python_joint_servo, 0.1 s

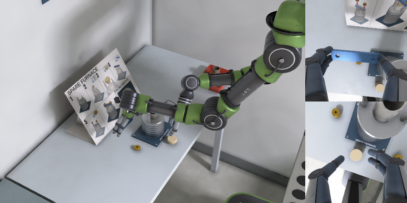R joints -34 12 78 38 -68 88, 497 127 98, 28 11 -95, 37 -93 0, 56, tips 0 -37 145, 12 36 146, -12 36 146. L joints 11 24 69 41 -87 70, 674 258 152, 32 2 -95, -4 -100 -4, 106, tips 0 60 146, 12 -63 147, -12 -63 147. Torso joints 819. Base. Camera -64 1462 1484, 34 -68 -65, -89 -45 1
right.servo_j([-0.599, 0.209, 1.354, 0.665, -1.187, 1.544])
right.gripper.move(0.056)
right.move_thumb(0.000, -0.037, 0.145)
right.move_index(0.012, 0.036, 0.146)
right.move_middle(-0.012, 0.036, 0.146)
left.servo_j([0.193, 0.420, 1.212, 0.716, -1.514, 1.215])
left.gripper.move(0.106)
left.move_thumb(0.000, 0.060, 0.146)
left.move_index(0.012, -0.063, 0.147)
left.move_middle(-0.012, -0.063, 0.147)
torso.move(0.819)
base.move(0.000, 0.000, 0.000)

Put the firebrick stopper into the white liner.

right.servo_j([-0.611, 0.198, 1.310, 0.674, -1.115, 1.532])
right.gripper.move(0.057)
right.move_middle(-0.012, 0.037, 0.146)
left.gripper.move(0.091)
left.move_thumb(0.000, 0.034, 0.147)
left.move_index(0.012, -0.041, 0.149)
left.move_middle(-0.012, -0.041, 0.149)
